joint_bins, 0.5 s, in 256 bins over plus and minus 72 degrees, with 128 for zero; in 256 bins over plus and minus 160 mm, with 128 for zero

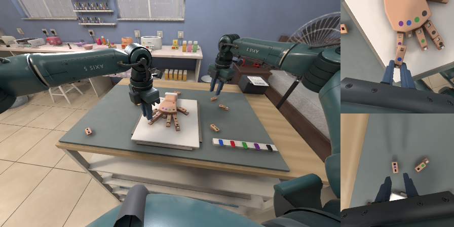R joints 107 45 -108 64 -76 89 92, 569 -361 77, 1 1 -100, -96 -27 -1, 30. L joints 103 10 -95 82 -78 89 12, 466 -15 77, 0 0 -100, -86 -50 0, 16. Torso joints 264. Base. Head -14 41. Camera 111 -20 381, 73 -18 -65, -23 -97 0

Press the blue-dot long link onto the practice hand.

123 127 127 120 128 125 129 70 127 116 125 122 129 124 175 1 128 128 128 128 128 128
